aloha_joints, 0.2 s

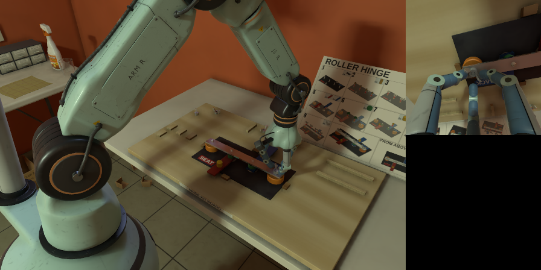R joints 22 33 104 5 36 -71, 445 -187 77, 0 0 -100, 70 72 0, 25, tips 0 -21 147, 18 11 147, -17 10 147. Torso joints 279. Base. Camera -188 -453 650, 62 54 -57, 64 -77 -4
[0.381, 0.577, 1.813, 0.082, 0.623, -1.244, 0.18, 0.000, -0.021, 0.147, 0.018, 0.011, 0.147, -0.017, 0.010, 0.147, 0.279, 0.000, 0.000, 0.000]

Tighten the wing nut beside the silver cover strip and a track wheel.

[0.381, 0.578, 1.813, 0.081, 0.623, -1.239, 0.18, 0.000, -0.020, 0.147, 0.018, 0.010, 0.147, -0.018, 0.010, 0.147, 0.279, 0.000, 0.000, 0.000]
